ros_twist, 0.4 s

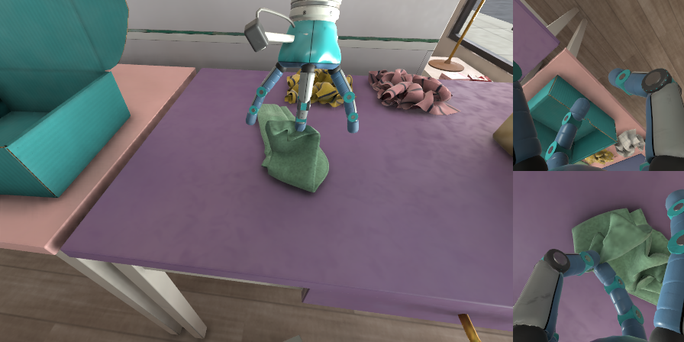R 407 -177 901, -29 13 -95, 84 -45 -32, 0, tips 0 -8 122, 75 0 122, 0 4 119, -76 0 122. L 267 266 1101, 1 1 -100, -94 33 -1, 30, tips 0 22 123, 95 0 110, 0 -21 123, -93 0 111. Base. Head -18 45. Camera 154 -25 1086, 67 -22 -71, -31 -95 0

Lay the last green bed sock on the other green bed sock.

right_twist: {linear: {x: 0.049, y: -0.033, z: -0.039}, angular: {x: 0.11, y: 0.14, z: 0.15}}
right_gripper: {position: 0.000}
right_thumb: {thumb_x: 0.000, thumb_y: 0.000, thumb_z: 0.000}
right_index: {index_x: 0.000, index_y: 0.000, index_z: 0.000}
right_middle: {middle_x: 0.000, middle_y: 0.000, middle_z: 0.000}
right_ring: {ring_x: 0.000, ring_y: 0.000, ring_z: 0.000}
left_twist: {linear: {x: 0.000, y: 0.000, z: 0.000}, angular: {x: 0.00, y: 0.00, z: 0.00}}
left_gripper: {position: 0.030}
left_thumb: {thumb_x: 0.000, thumb_y: 0.000, thumb_z: 0.000}
left_index: {index_x: 0.000, index_y: 0.000, index_z: 0.000}
left_middle: {middle_x: 0.000, middle_y: 0.000, middle_z: 0.000}
left_ring: {ring_x: 0.000, ring_y: 0.000, ring_z: 0.000}
cmd_vel: {linear: {x: 0.000, y: 0.000}, angular: {z: 0.000}}
head: {pan: 0.00, tilt: 0.00}
